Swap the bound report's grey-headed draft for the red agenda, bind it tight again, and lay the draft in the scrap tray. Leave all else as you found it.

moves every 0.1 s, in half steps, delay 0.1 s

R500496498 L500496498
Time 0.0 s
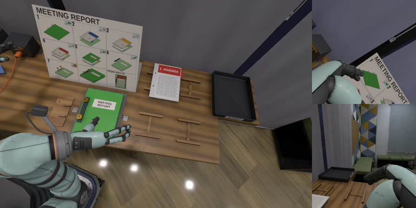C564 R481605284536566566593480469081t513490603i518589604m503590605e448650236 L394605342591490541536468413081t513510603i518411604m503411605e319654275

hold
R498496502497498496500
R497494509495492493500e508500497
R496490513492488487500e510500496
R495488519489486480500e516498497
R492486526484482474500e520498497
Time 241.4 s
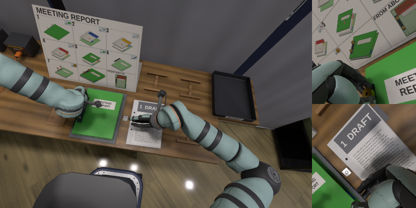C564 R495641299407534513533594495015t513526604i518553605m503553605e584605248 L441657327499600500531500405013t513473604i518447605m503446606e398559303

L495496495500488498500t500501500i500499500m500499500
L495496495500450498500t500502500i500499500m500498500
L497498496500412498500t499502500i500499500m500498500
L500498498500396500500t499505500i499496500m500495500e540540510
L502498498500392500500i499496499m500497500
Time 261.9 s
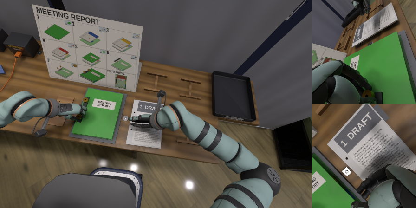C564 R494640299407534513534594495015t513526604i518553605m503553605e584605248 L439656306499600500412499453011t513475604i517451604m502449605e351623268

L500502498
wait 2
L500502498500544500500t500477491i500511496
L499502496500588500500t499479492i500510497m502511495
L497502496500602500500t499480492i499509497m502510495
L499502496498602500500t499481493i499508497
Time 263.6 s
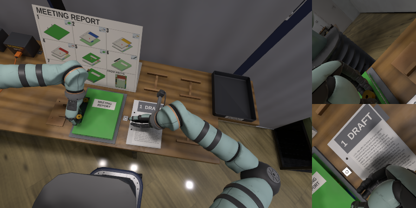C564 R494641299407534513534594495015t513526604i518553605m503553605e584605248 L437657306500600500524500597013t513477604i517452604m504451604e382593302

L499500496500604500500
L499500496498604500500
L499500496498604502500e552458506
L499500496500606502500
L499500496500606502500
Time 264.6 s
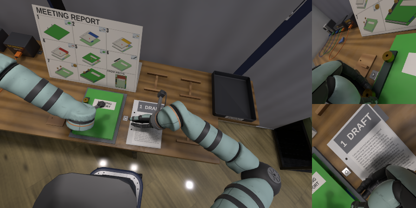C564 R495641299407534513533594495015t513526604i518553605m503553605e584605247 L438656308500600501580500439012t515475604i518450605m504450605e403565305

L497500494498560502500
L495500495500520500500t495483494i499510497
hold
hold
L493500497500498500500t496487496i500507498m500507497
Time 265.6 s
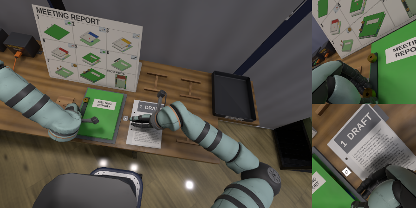C564 R495641299407534513533594495015t513526604i518553605m503553605e584605248 L438657307500600500549500413016t515476604i518447606m503447605e401561304

L498500498500402500500t499504500i499494500m500494500
L500498498500398500500t499504500
L500498498500398500500t499504500i500496500
L498498498500400500500t499501500
L498498498500400500500t499499500
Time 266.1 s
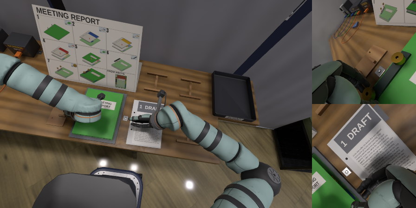C564 R495641299407534513533594495015t513526604i518553605m503553605e584605248 L438657307500600500600500494028t514482604i517441606m503442605e402574306

L498498498500400500500e468554501
L498498498502400500500
L498498498502400500500
L498498498500400500500
L498498498500400500500
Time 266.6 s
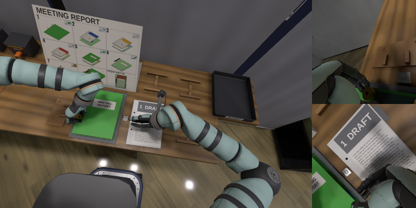C564 R495641299407534513533594495015t513526604i518553605m503553605e584605248 L438657307499600500561500579027t513480604i518441606m503441605e389588305

L498498498502400500500
L498498498502398500500
L498498498500398500500e426562457
L498500498500400498500
L498500498502400500500
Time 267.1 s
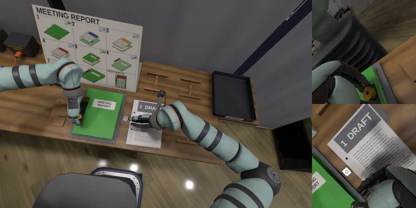C564 R495641299407534513533594495015t513526604i518553605m503553605e584605248 L438657307499600500468500595026t513480604i518441606m503441605e369604294

L498498498502398500500
L499498496500398498500
L499498496500398500500e449544433
L500498498502398500500
L502498498502398500500
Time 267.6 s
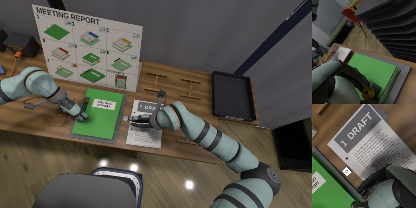C564 R494640299407534513533594495015t513526604i518553605m503553605e584605248 L438657307499600500407499536026t513480604i518441606m503441605e356613280

L502498498500400500500
L502496498500406498500
L502496498502442498500
L502498498502480500500
hold
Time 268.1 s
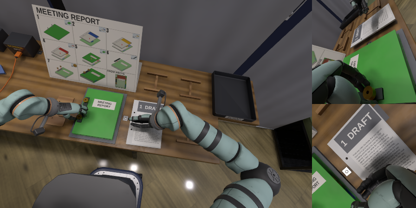C564 R494640299407534513534594495015t513526604i518553605m503553605e584605248 L438657307500600500411500455026t513480604i518441606m503441605e350622268

L502498498500500500500
hold
Lt500498500i500504500m500503500
L501496494500504500500t500496500i500506500m500505500
L503494491500506500500t500496500i500506500m500505500
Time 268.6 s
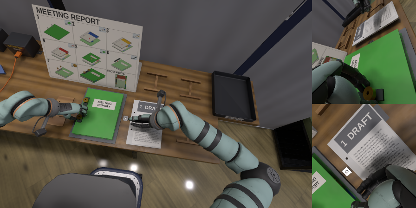C564 R494640299407534513534594495015t513526604i518553605m503553605e584605248 L438657307500600500411500454022t513479604i518444606m503444605e351622268

L501496494500504500500t500496500i500506500m500505500
L499498496500504500500t500496500m500505500
L500498498500504500500i500502500m500501500
L500498498500512500500t500497499i500505498m500502499
L498498498500546500500t501490497i499509497m500504498
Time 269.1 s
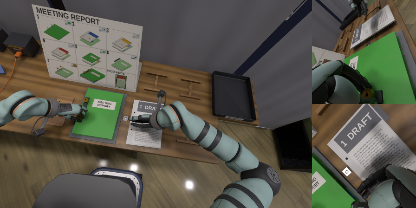C564 R495641299407534513534594495015t513526604i518553605m503553605e584605248 L438656306500600500408500460016t513476605i518448606m503447606e350621269

L498498498500582500500t501483494i499513495m500506497
L500498498500598500500t501483494i499513495
L500496500500602500500t501483494i499513495m501507497
L500496500500602500500m501506498
L502496500500604498500
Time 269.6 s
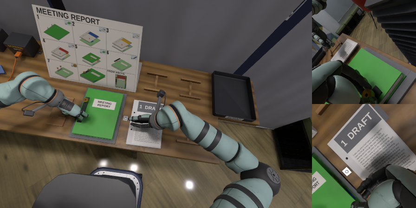C564 R494641299407534513534594495015t513526604i518553605m503553605e584605248 L438657306499600501407499537013t514474604i517450605m503448605e354613279

L502496498498604500500t500482494
L504496497500602502500
L504496497500602500500
L504496497500604500500
L504496497500604502500t497482494i500512496
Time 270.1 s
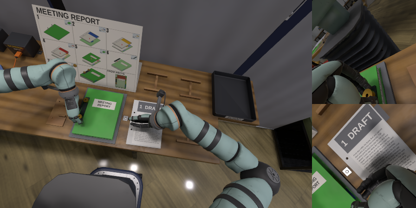C564 R494641299407534513534594495015t513526604i518553605m503553605e584605248 L438657306501600500488500599013t516475604i517450605m504450605e375598299

L503496495500602502500
L505496495500602500500
L505496495500604500500
L503496493502604502500
L505496493502604502500t495482493
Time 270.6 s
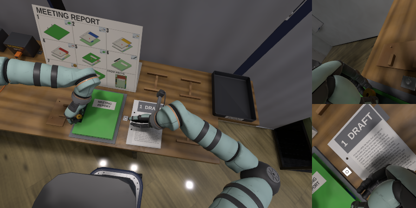C564 R494641299407534513534594495015t513526604i518553605m503553605e584605248 L438657307501600500569500572013t516475604i518450606m504450605e391586305

L505496493500604500500e549456504
L503496493500604500500
L503496491500604502500
L503496491500604502500
L501496492500602500500
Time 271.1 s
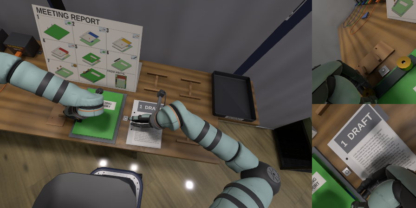C564 R495641299407534513533594495015t513526604i518553605m503553605e584605247 L438657307500600500598500483013t515474604i518449606m504448605e402572306

L498496490500602500500e495466495
L499496492500604500500
L499496492500596500500
L496496490500560500500
Lt497485494i499514494m500508497
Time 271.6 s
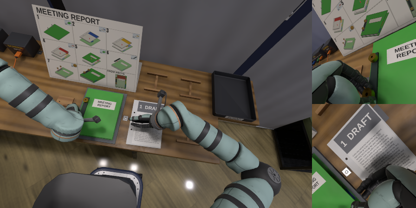C564 R495641299407534513533594495015t513526604i518553605m503553605e584605247 L439657307500600501545501411013t513473604i518448606m504447605e401561304

hold
hold
Lt498488497i499511497m500506498
L495496493500496498500t500496499i499503499m500502499
Lt500501500i500499500m500499500
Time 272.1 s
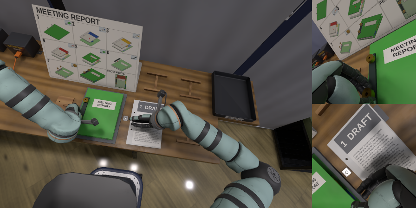C564 R495641299407534513533594495015t513526604i518553605m503553605e584605247 L439656307500600500544501410013t513473604i519448606m503447606e401561304

L497496492500488500500t500501500i500499500m500499500
L497496494500452500500t500502500i500499500m500499500
L497498496500416498500t500503500i499499500m500498500
L500498498500402500500t500505500i499496499m500496499
L500498498498398500500t500504500i499496498
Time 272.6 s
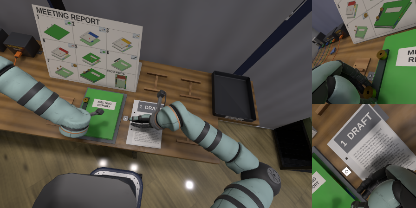C564 R495641299407534513533594495015t513526604i518553605m503553605e584605248 L438656306500600500579500439020t513476604i519443606m503444606e403564305

L500498498500398500500
L498498498500400500500i499499500e481550505
L498498498500400500500
L496498499500400500500
L498498498502400500500i500501500
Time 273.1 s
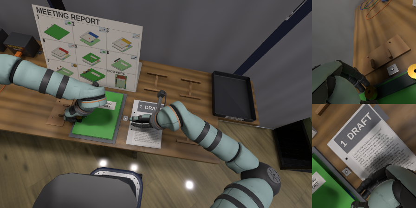C564 R495641299407534513533594495015t513526604i518553605m503553605e584605248 L439656306500600500595500532026t513479604i517441605m503441605e400576306

L498498498502400500500t500501501
L498498498500400498500
L498498498500400498500
L498500498500400500500e431564473
L498500498500398500500
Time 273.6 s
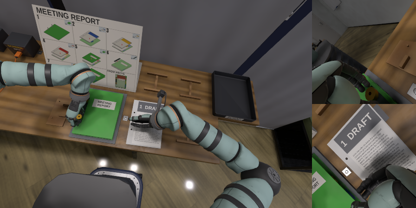C564 R495641299407534513533594495015t513526604i518553605m503553605e584605248 L439656306500600500517500599027t513481605i517441605m503441605e381594302

L498498498500398500500
L498496498500400500500
L498498498500400500500
L499498496500398500500
L499498496500398500500
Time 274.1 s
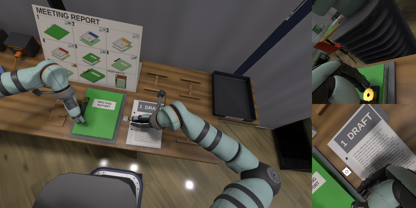C564 R494640299407534513533594495015t513526604i518553605m503553605e584605248 L438656306499600500428500569027t513480605i517441605m503441605e361608288

L500498498500398500500e447542434
L500498498502398500500
L502498498502398500500
L501498496500400498500
L501498496500406498500e497548454
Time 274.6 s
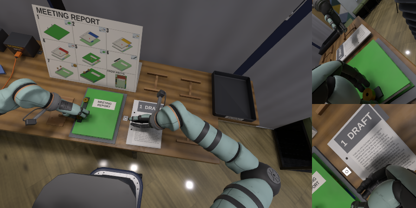C564 R494640299407534513534594495015t513526604i518553605m503553605e584605248 L438656306499600500401499488027t513480605i517441605m503441605e351616274

L502496498500440498500
hold
hold
hold
hold
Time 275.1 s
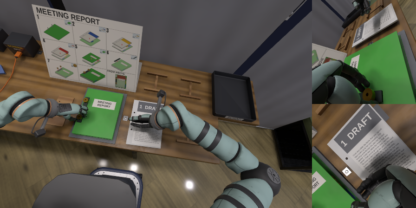C564 R494641299407534513534594495015t513526604i518553605m503553605e584605248 L438656306500600500411500454027t513480605i517441605m503441605e351622268

hold
L500498498502500502500t500494500i500505500m500505500
L500500498502502502500
L500498498500504500500t500494500i500505500
L500498498500506500500t500495500i500505500m500505500
Lt500500499i500502500m500505500
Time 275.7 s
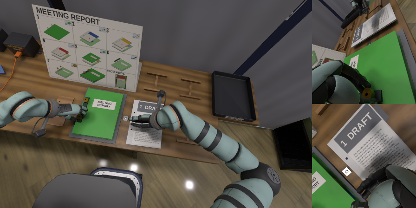C564 R494641299407534513534594495015t513526604i518553605m503553605e584605248 L438656306500600500411500455018t513476605i518446605m503445605e351622268

L500498498500510500500t500493498i500503499m500501500
L500498498500546500500t501487496i500507498m500501499
L500498498500584502500t501484495i500508497m501502498
L500498500500598500500i500508497m501503498
L502496500498602500500t500484495i499509497m501504498
